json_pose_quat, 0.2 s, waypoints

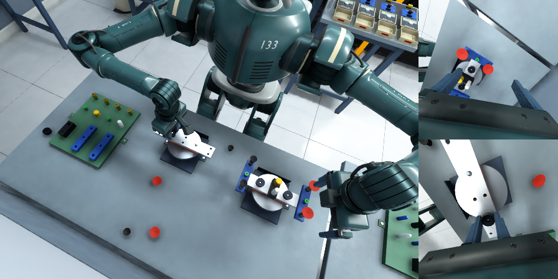R 341 -128 100, -1 -3 -100, 99 -12 -1, 26. L 408 345 216, -1 1 -100, 94 33 -1, 110. Base. Camera 629 108 757, -44 -15 -89, -43 90 6
{"right": {"position": [0.341, -0.128, 0.100], "rotation": [0.006, 0.749, 0.663, -0.013], "gripper": 0.026}, "left": {"position": [0.408, 0.345, 0.216], "rotation": [0.006, -0.577, -0.817, 0.000], "gripper": 0.110}, "base": [0.000, 0.000, 0.000]}

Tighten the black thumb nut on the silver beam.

{"right": {"position": [0.340, -0.127, 0.101], "rotation": [0.008, 0.886, 0.464, -0.006], "gripper": 0.015}, "left": {"position": [0.407, 0.346, 0.216]}}
